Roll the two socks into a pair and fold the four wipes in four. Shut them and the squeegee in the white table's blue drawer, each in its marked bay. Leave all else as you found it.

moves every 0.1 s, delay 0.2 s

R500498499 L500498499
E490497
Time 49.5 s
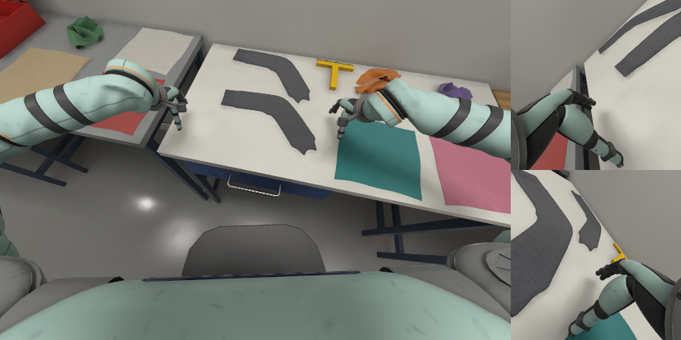C566 R564607335500600500498500600081t513490603i518589604m503590605e625553268 L445601340500600500502500400081t513510603i518411604m503410605e381556276 E498556

L500499499 E466489
E433477
E401467
R500499499 E380459
E374457
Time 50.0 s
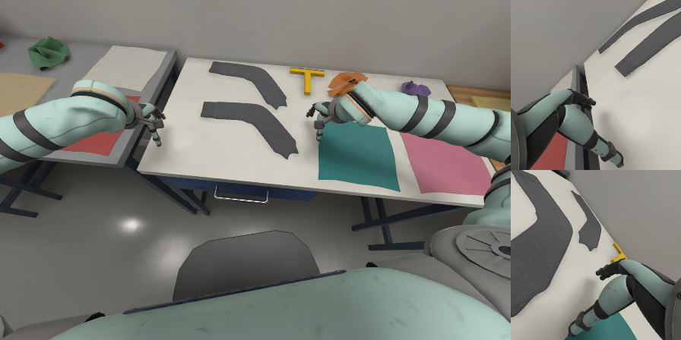C562 R545608344500600500480500598081t513490603i518589604m503590605e616554288 L427602328500600500519500402081t513510603i518411604m503410605e375557254 E488553

E384461
E409470
E444482
hold
hold
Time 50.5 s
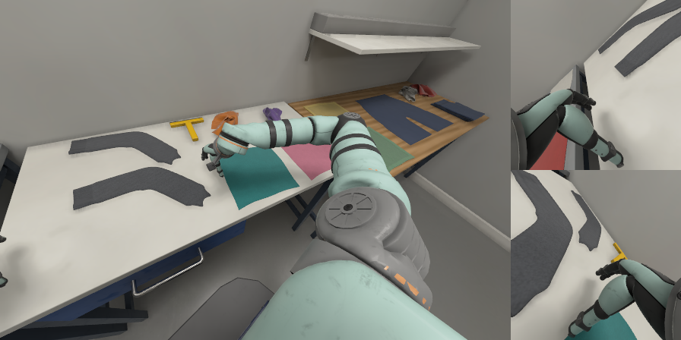C547 R473613347500600500428500570081t513490603i518589604m503590605e563559341 L385607266500600500572500430081t513510603i518411604m503410605e384562176 E453541

hold
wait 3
E502500
E513500
E536500
E565500
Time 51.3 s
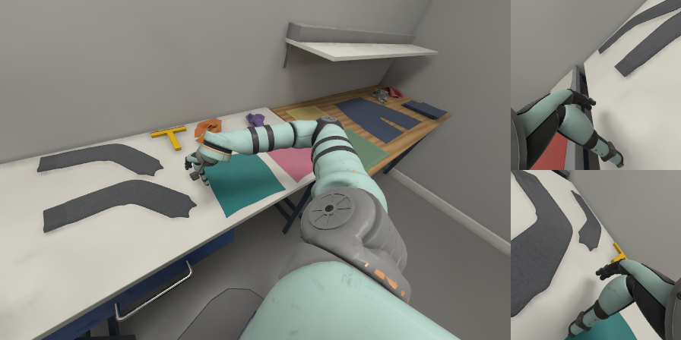C546 R466613345500600500424500565081t513490603i518589604m503590605e557560344 L383608259500600500576500435081t513510603i518411604m503410605e387563170 E450540

E594500
E620500
E641500
E655500
E661500
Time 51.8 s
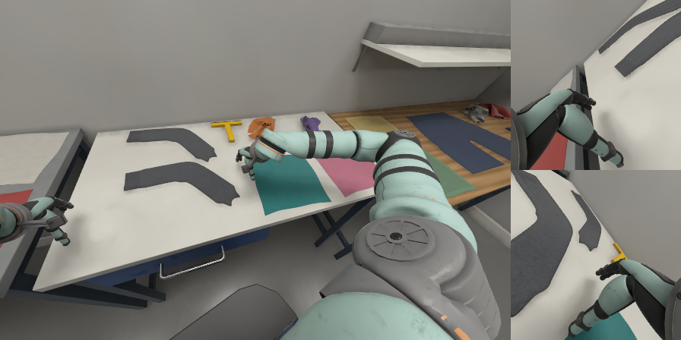C548 R510612349500600500453500588081t513490603i518589604m503590605e595559316 L402607299500600500547500412081t513510603i518411604m503410605e374562214 E471540

E659500
E649500
E632500
E608500
E579500
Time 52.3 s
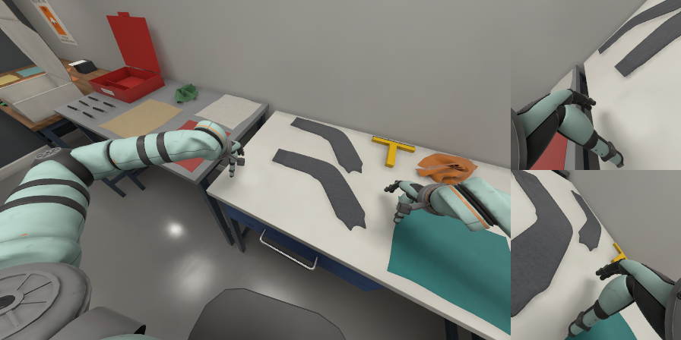C549 R598612300500600500535500594081t513490603i518589604m503590605e629558214 L489606348500600500465500406081t513510603i518411604m503410605e406562312 E520540

E548500
hold
hold
hold
hold
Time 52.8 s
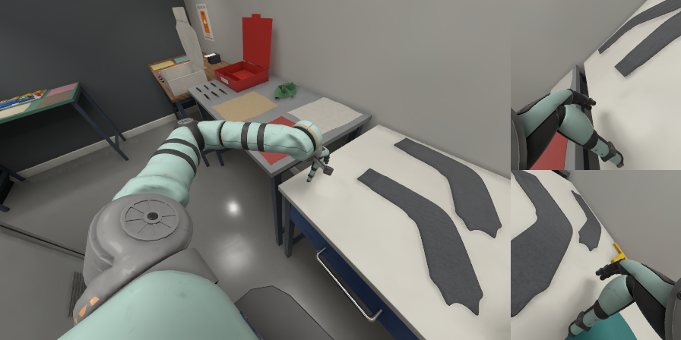C546 R619613253500600500570500571081t513490603i518589604m503590605e613559163 L539607342500600500430500429081t513510603i518411604m503410605e449562343 E545540

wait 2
E498500
E484503
E456509
E422517
E393524
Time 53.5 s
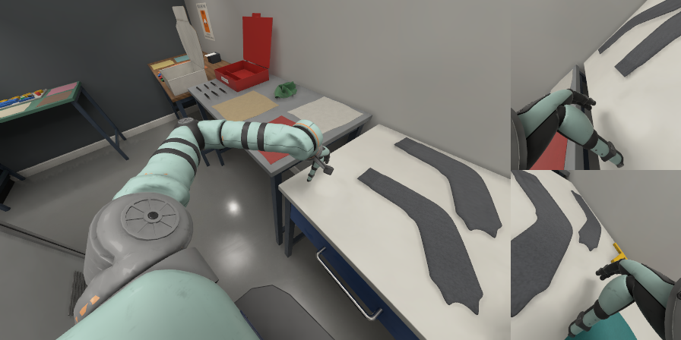C547 R618613256500600500568500573081t513490603i518589604m503590605e614559166 L536607343500600500432500427081t513510603i518411604m503410605e446562341 E543540

E378527
E380527
E400522
E433515
hold
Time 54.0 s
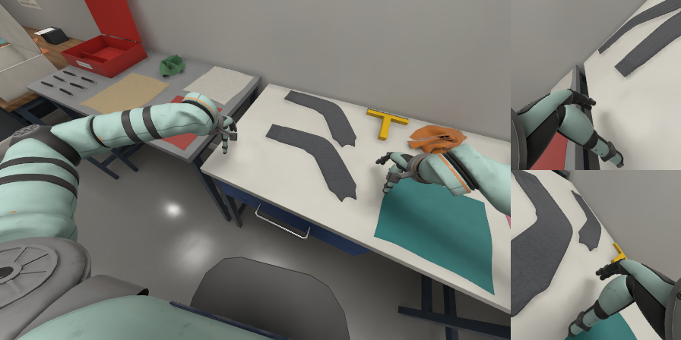C557 R583609318500600500518500598081t513490603i518589604m503590605e629556240 L467603346500600500482500402081t513510603i518411604m503410605e393559296 E510548

hold
hold
hold
hold
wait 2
B504503494
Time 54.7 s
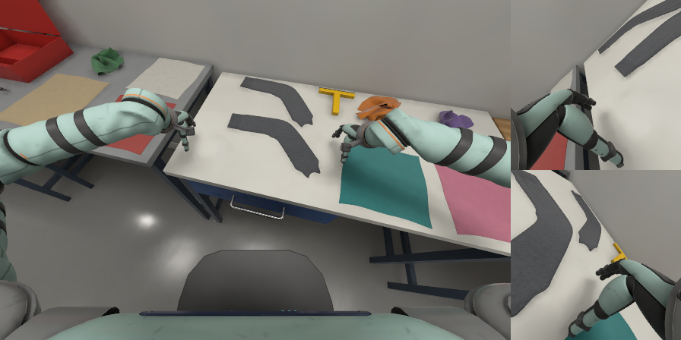C560 R567608332500600500501500600081t513490603i518589604m503590605e626555262 L448603339500600500499500400081t513510603i518411604m503410605e383558278 E500550

B513509480
B524516463
B533521450
B540525440
B543527436
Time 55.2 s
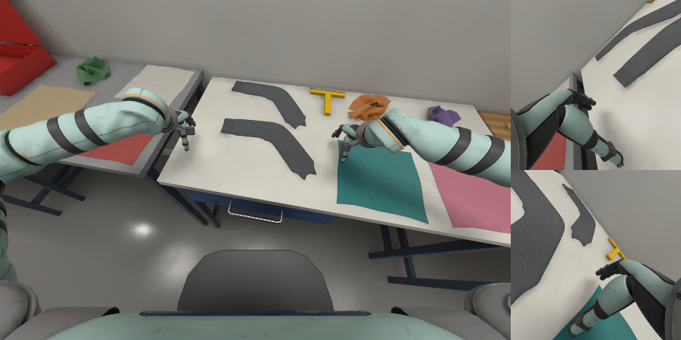C559 R567608333500600500501500600081t513490603i518589604m503590605e625555265 L448602341500600500499500400081t513510603i518411604m503410605e382558276 E500550

B542526437
B537523444
B529519455
B519512471
B508505488
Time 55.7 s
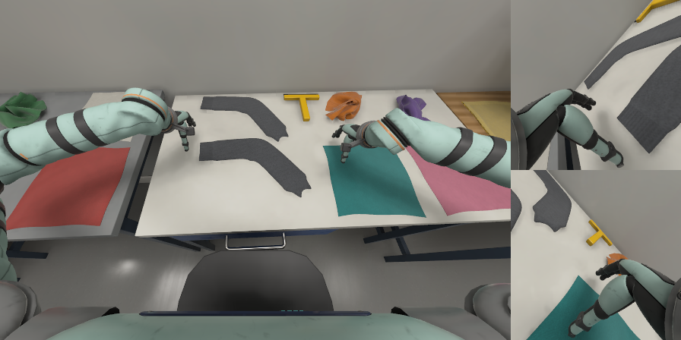C560 R567609331500600499501501600081t513490603i518589604m503590605e627555262 L448603339501600500499500400081t513510603i518411604m503410605e383558273 E500550

hold
hold
hold
hold
hold
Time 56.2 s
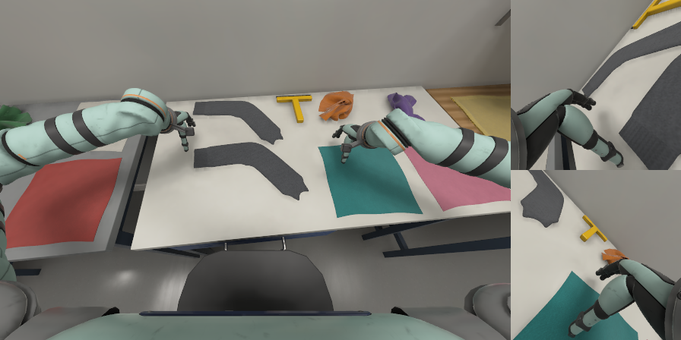C560 R567608331500600500501500600081t513490603i518589604m503590605e626555263 L448602339500600500499500400081t513510603i518411604m503410605e382558278 E500550

hold
hold
hold
hold
R490496503500504500500 L499499508t500499500
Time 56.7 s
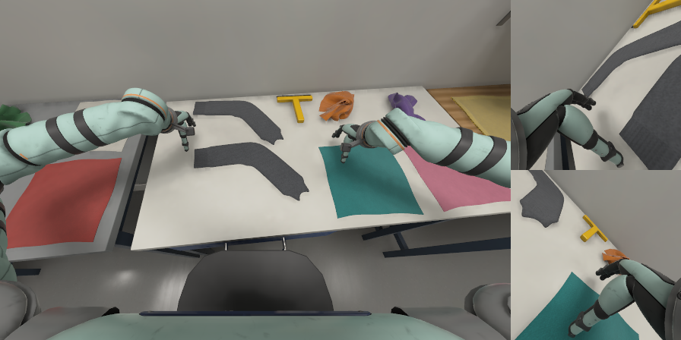C560 R567608331500600500501500600081t513490603i518589604m503590605e626555262 L448603339500600500499500400081t513510603i518411604m503410605e383558278 E500550

R479493507500508500500t500507502i500496501m500498500 L498499519t500493502i500504501m500503500
R469492510500511500500t500502501i500498501e477500536 L497499527500499500500t500498501i500502501m500502500
R463492512500514500500t500505501i500497501m500497500e469481546 L496500532t500492502i500503501m500502500
R462492513500515500500t500518503i500488503m500492501e464471547 L497500534501499500500t500482502i500509502m500505501
R463492513501515500500t500504500i500495500m500496500e459476543 L497500533501498500500t500496500i500505500m500505500
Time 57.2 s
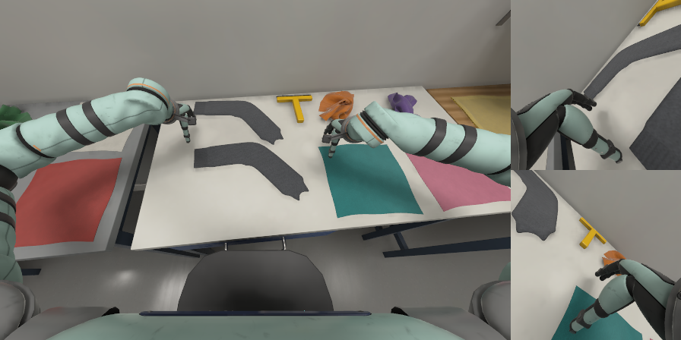C560 R557606335499600499514501599081t513493604i518587605m503588605e620556272 L447603349500600499500499400081t513507604i518413605m503412605e385559281 E500550

R466494512501516499500t500501499i500499499m500496500e458484537 L497500531m500505500
R467496512500515500500i500504498m500496499e456488532 L497500530501499500500t500505498i500500499m500504500
R469497513500515500500i500504498m500496500e456487527 L497500529501499500500t500500499i500503500m500505500
R471498513500515500500t500502499i500501498m500495500e456487522 L498502528t500495501i500505501m500502500
R472500512500514500500t500500499i500498498m500495500e456489518 L498503527t501480500i500514501m500507500
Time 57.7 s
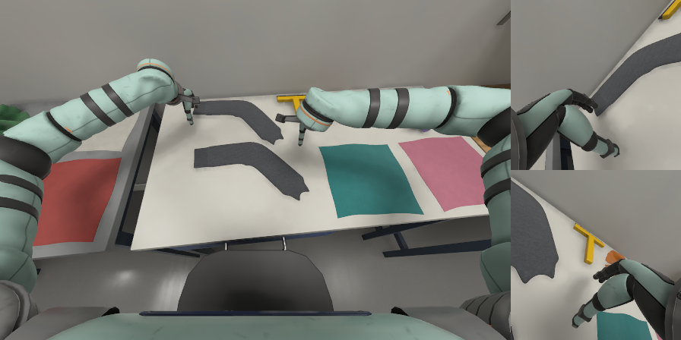C560 R537604343500600500543500590068t513500606i518579607m503580605e598544294 L446604367500600499503499400069t513500605i518420605m503419606e394561288 E500550

R473503512501514500500t500503500i500507498m500495500e455491515 L498505526t500497500i500503500m500504500
R475506512501514500500t500504500i500509499m500496500e456494512 L498507524i500500499m500505500
R476507513500514501500m500495500e456497509 L498507524t499503499i500499499m500505500
R477510512500514501500t500504500m500496500e456500506 L498509524
R480510512501514500500t500504500m500496500 L498509522t500497500i500504500m500505500
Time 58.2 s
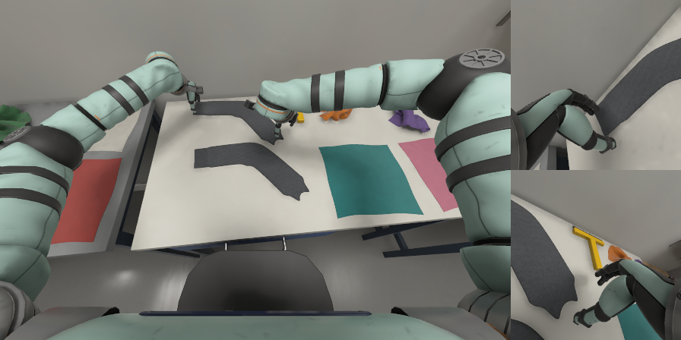C560 R523607351500600500566500575065t513503605i518586605m504574605e574538303 L445608382501600499503499400054t513493605i518427606m504426606e405562294 E500550

R485508509501511500500t500504500 L499507515t500496500m500502500
R490506505501507500500t500504500 L500504509t501485498i500510499m500505499
R496503502t500503500 L501501503t500498500i500501500m500502500
R500500500500501500500t500509499i500493502m500496499 L501499500t500503500i500499500m499500500
Rt500501500i500498500m500499500 Lm500498500
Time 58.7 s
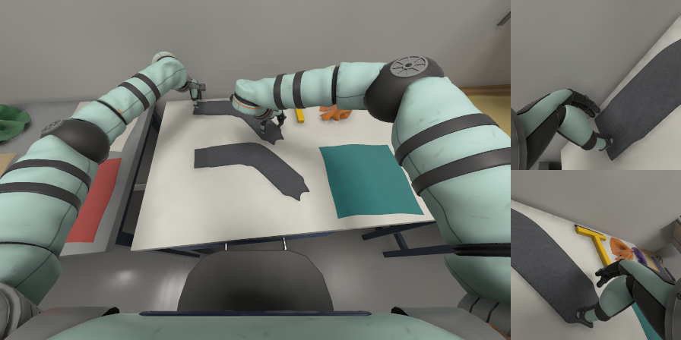C560 R514612356500600500580500560057t513508605i518587605m504569605e555540305 L444612391500600500503500400038t513484604i518435605m504433605e416563299 E500550

Ri500494500 L500498498
Ri500493499m500502500
Rt500499500m500501500
R501498498i500492499 L501497497
R502497497t500507499i500498500m500498500 L501496496
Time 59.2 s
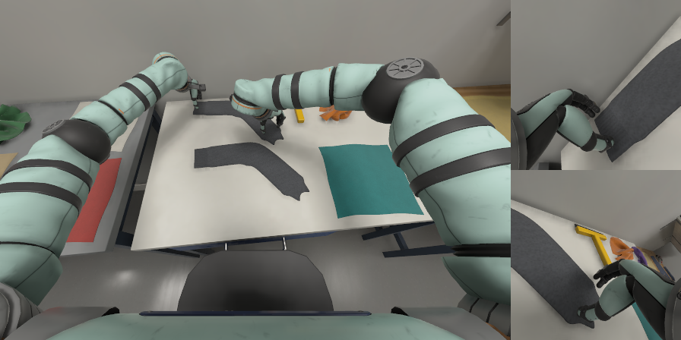C560 R514612356501600500580500560050t513510605i517577606m504568605e554541305 L444612392500600500503500400046t513490604i518432605m504431605e416563299 E500550

Rt501521496i500490500m500493499
Rt500499500i500497500m500501500
Ri500497500
hold
hold
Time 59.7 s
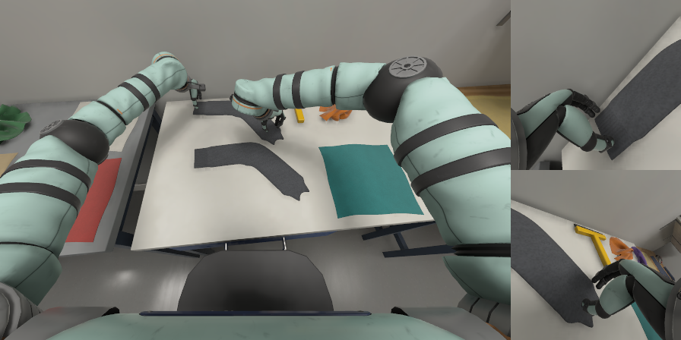C560 R514612356500600500580500560036t513519604i517568605m504566605e555541305 L444612391500600500503500400046t513490604i518432605m504431605e415563299 E500550

R501499499 L501499498
R501501499 L501501498
R500503499t500499500 L501503499
R500505499 L501504499
R501505499 L501504499
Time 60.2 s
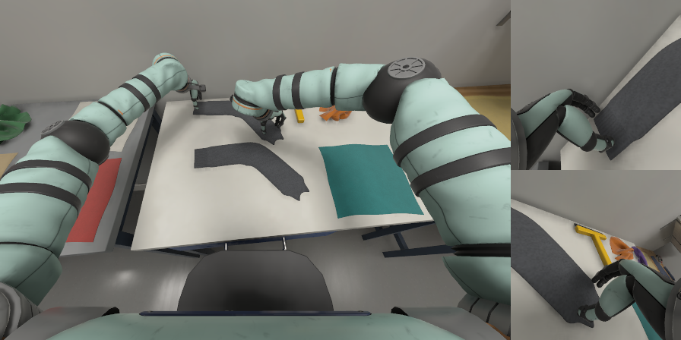C560 R514613356501600500580500560045t513511604i517568606m504569605e555541305 L444613391500600500503500400046t513490604i518432605m504431605e415564299 E500550

R501504500e497502499 L501504499
R501503500e496500499 L502503498
R501501499e497499499 L501501498
hold
L501498498
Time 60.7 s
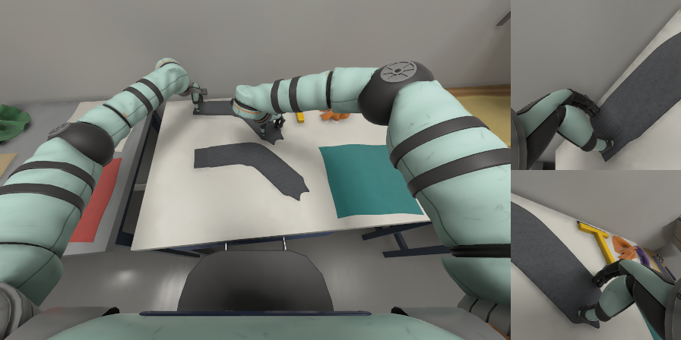C560 R514616356500600500580500560046t512510604i517568606m504569605e553542305 L444616391500600500503500400046t513490604i518432605m504431605e417565299 E500550

hold
R501499499
hold
R501500499 L501500498
R500502499 L501501498
hold
L500499499
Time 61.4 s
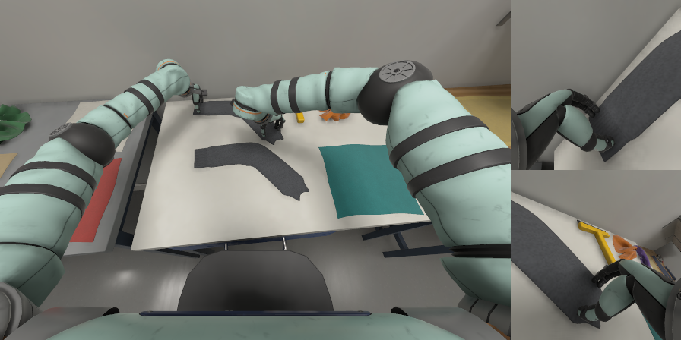C560 R514617356500600500580500560046t512510604i517568606m504569605e553542305 L444617391500600500503500400046t513490604i518432605m504431605e417565299 E500550

hold
L501498498
hold
R501499499
R501500499 L500499498
R501501498 L501500498
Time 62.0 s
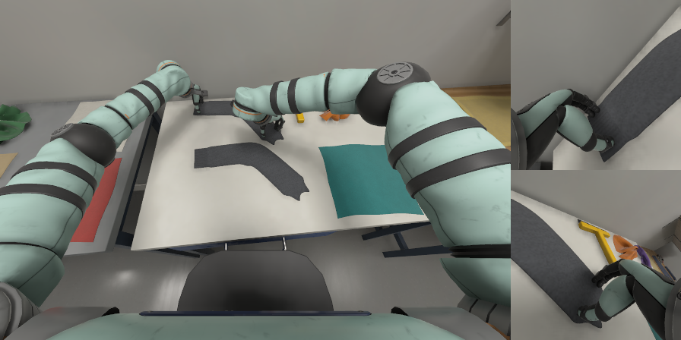C560 R514617356500600500580500560046t512510604i517568606m504569605e553542305 L444617392500600500503500400046t513490604i518432605m504431605e417566299 E500550

L501500498
R501499499
hold
Lm500501500
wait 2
R501499499501500500500
R500500499502500499500i501500499 Lm500500501
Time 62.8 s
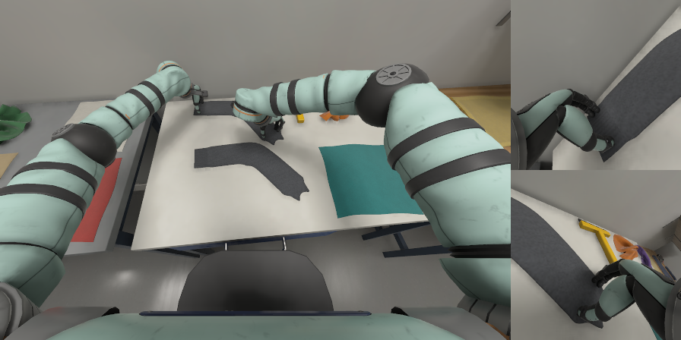C560 R514618356501600500580500560046t513510604i517568606m504569605e553543305 L444618392500600500503500400046t513490604i518431605m504431605e417566299 E500550

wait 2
Ri500501500
hold
Lm499500500
Rt501502500i500497500m500497500 Lt500498500i500503500m500503500
Rt501506500i499496500m500498500 Lt501491499i500506499m500503499
Rt501516498i499490499m500495499 Lt501481497i500512499m500506499
Rt502525495i499485498m500492499 Lt502476494i500515497m500508498
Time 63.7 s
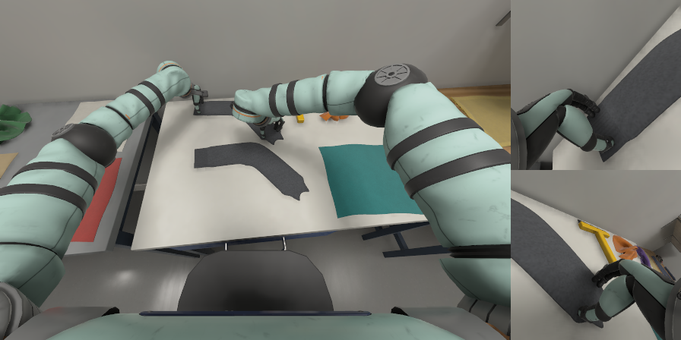C560 R514618356501600501580498560045t512510604i518568605m504568605e552543305 L444617392500600500503500400045t513490604i518432605m503432605e417566299 E500550

Rt502525493i500484497m500491498 Lt501482496m500508499
Rt501514496m500492499 Lt500493499i500506499m500506500
Rt500503500i500496500 Lt499501502i500501501
Rt499495502i500502501m500499500 Lt499506503i500498502m500501501
Rt499488504i500507502m500503501 Lt499511503i500494502m500498501
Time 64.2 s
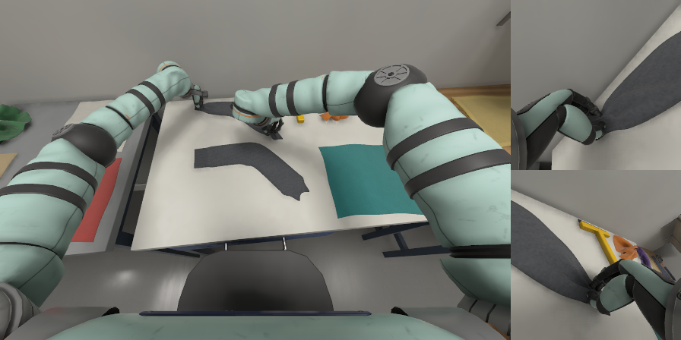C560 R514618356501600501580498560005t514537599i517550602m504558603e552543305 L444618392500600500503500400009t514466600i518448603m503442603e417566299 E500550

Rt499483504i500510502m500505502 Lt499513502i500492501m500496501
Rt499486503 Lt499512502i500492501m500496501
Rt499490502i500505501 Lt500510501i500493501m500496501
Rt500493501 Lt500507501
R501500499 Lt500506501
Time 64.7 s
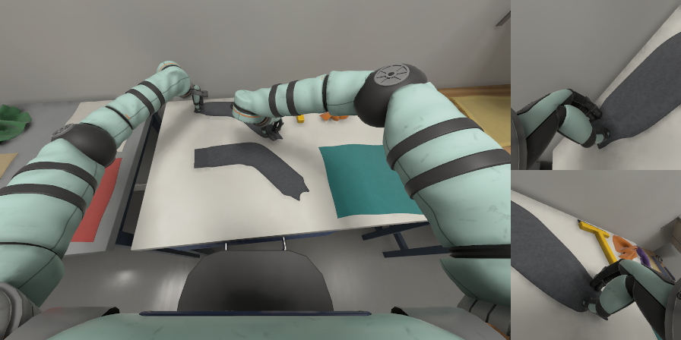C560 R514618356501600502580498560025t513522604i517559605m504560605e552543305 L444618392500600500503500400025t513479604i518441605m503440605e417566299 E500550

Rt500499500i500498500m500498500 Lt500499500i500501500m500502500
Rt500507499i500497499 Lt501490498i500505499
Rt501515497i500492498m500496499 Lt502479495i500512497m500506498
Rt502522494i500488497m500494498 Lt502472491i500517495m500508497
Rt503523492i500487496m500492497 Lt502475490i499516495m500509497
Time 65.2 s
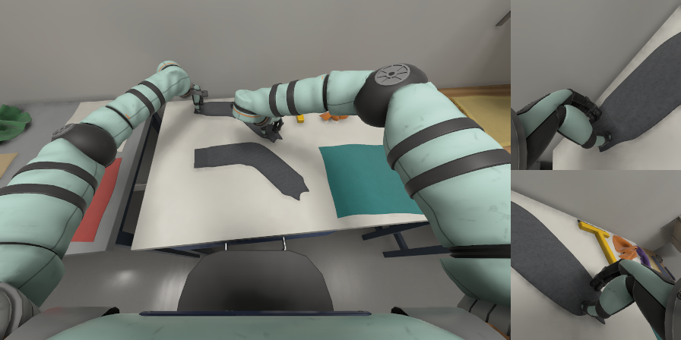C560 R514618356501600501580498560025t513521604i517558605m504559605e552543305 L444618392500600500503500400026t513479604i518442605m503440605e417566299 E500550

Rt502520491i500487495m500492497 Lt502482492i499512496m500508498
Rt501510496i500492498m500495499 Lt501489496i499510497m500505500
Rt500505499i499494499m500498501 Lt501493498i500508498m500502501
Rt500507497i499492498m500497500 Lm500502500
Rt500506498i499493498m500497500 Lt500497499i501506499m500502500
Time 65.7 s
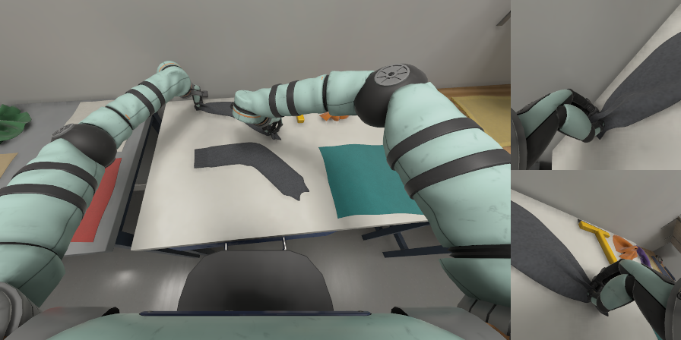C560 R514618356501600502580498560000t514538600i518550603m504551603e552543305 L444618392500600500503500400000t514463601i517450604m503449603e417566299 E500550

Rt501511496i500490497m500495499 Lt500493497i500509497m500503499
hold
Rt503521489i499483493m500492497 Lt502483492i499515494m501507498
Rt503523487i499481491m501491496 Lt503475485i499521490m501510496
Rt504526484i501478489m501490495 Lt504474484
Rt505527483m501490495 Lt504473484i499522489m500509496
Ri501477489
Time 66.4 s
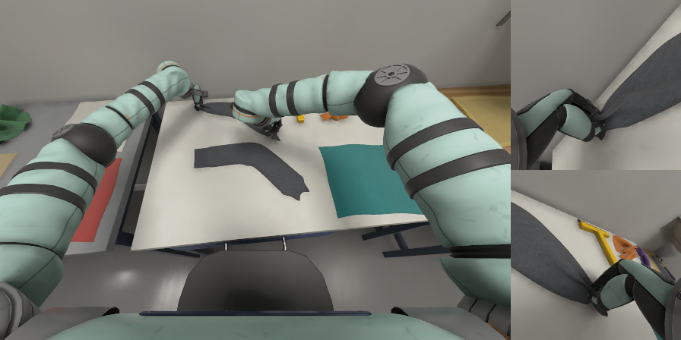C560 R514618356501600502580498560000t513538601i515550604m504549604e552543305 L444618392500600500503500400000t514463601i517451604m504452603e417566299 E500550

Rm500489495 Lt503473483i498523489m500510496
Rt504527482i500476488 Lt503472482i498524488
Rm500489495 Lm501510495
Rt503528482 Li498524487
Lt504471482
Ri498476488
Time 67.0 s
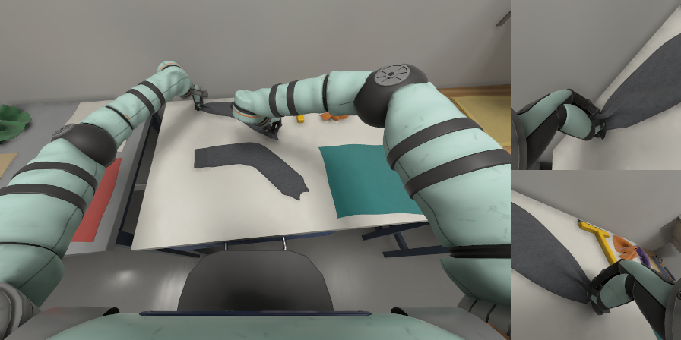C560 R514618356501600502580498560000t515538602i518550605m503547603e552543305 L444618392500600500503500400000t514463602i517451605m503454604e417566299 E500550

hold
Rt503528482m501491496 Li498525487
Lm500510495
Rt503529481i498475487
Lt503471481
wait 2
R501492499m500491495 L500493498
R501484498499499500500 L500485498500499500500
R502477497 L501476496
R502472495500499501500t503530481 L503471494500499500500t503470481
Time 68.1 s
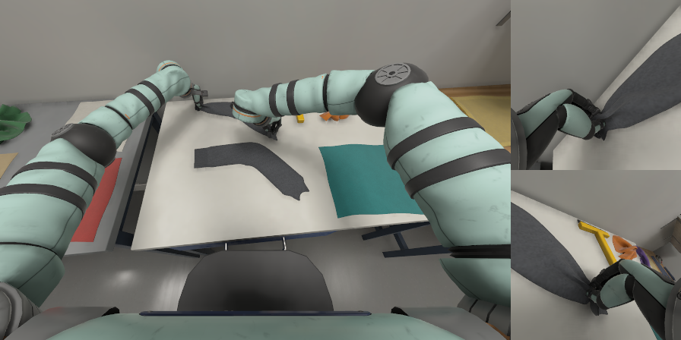C560 R514617356502600501580498560000t516538602i518549605m504545603e552542305 L444617391500600500503500400000t515462602i518451605m505454604e417565299 E500550

R503471493500499501500 L503470492
R504472493 L503472491500499500500
R504474493499499500500i498474487m501492496 L502474490500498500500i498526486m500510494
R505476492499499500500 L503476490
R506477492499498501500 L504477489500499500500
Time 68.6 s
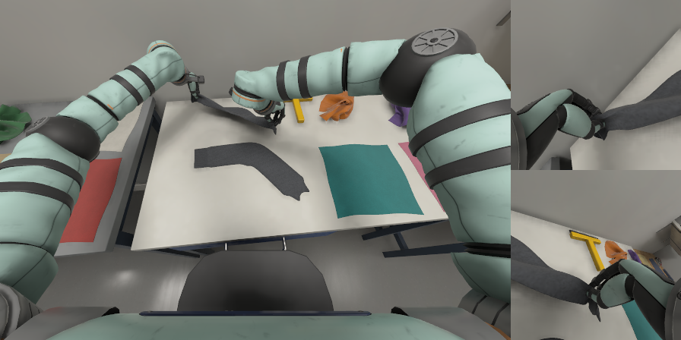C560 R515603354501600501579499561000t515538602i518550605m503544603e556531304 L445603389500600500505500400000t515462602i518451605m505454604e412560298 E500550

R507477490t503530480i498474486m501492496 L506477487500498500500
R510478488500499500500t503531480m501492496 L508477484e494488499
R513478487500498500500e517487495 L509478481499498500500
R515480485500498500500i498473486e520490495 L511480479499498500500
R516484484500498500500m502492496e519489494 L512482478500498500500
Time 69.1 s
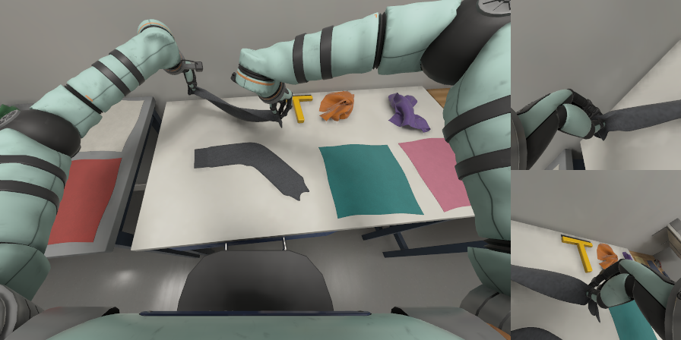C560 R518591349500600500577500564000t516538602i518549606m503543603e563521302 L447591383500600501508501400000t515462602i518451605m506454604e407555297 E500550

R516489484e518490494 L513488478500498500500
R515492484499499499500t503531479e516493494 L512492478e500498501
R515497483499498499500m499491495 L512497477499498500500e497500500
R514498483 L512497478
R514498482500499500500 L513498477499499500500
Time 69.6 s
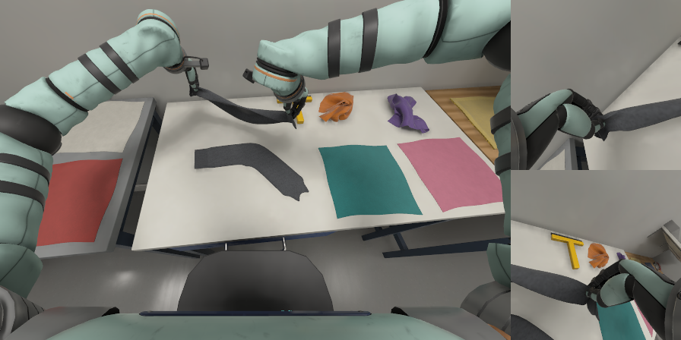C560 R526584341500600500575500566000t517538603i518550606m505543604e574516299 L453584372500600501512501401000t515462602i518451605m506454604e403552296 E500550

R515498481500499500500t503532479i498472485 L514498476500499500500
R515499480499498500500 L514498475500498500500
R514499481 L513498476
R511499485500499500500 L511498481
R507499489i498471485 L508499486499499500500
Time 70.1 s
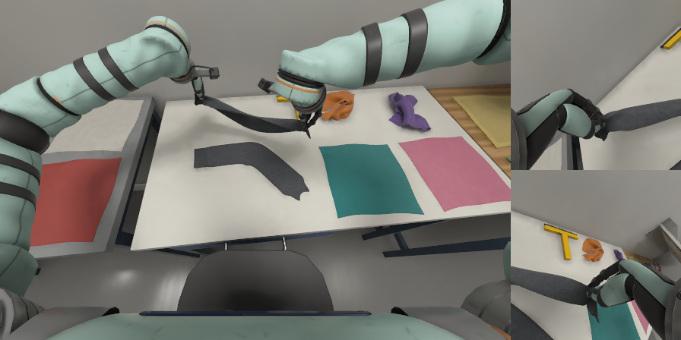C560 R534583331500600500572500569000t516539603i518550606m502541602e584513294 L460583358500600501515501401000t515462602i518451605m506454604e401550294 E500550

R504498494 L504499493
Rm502493496 L501499497
hold
Rt503533478
R500499499
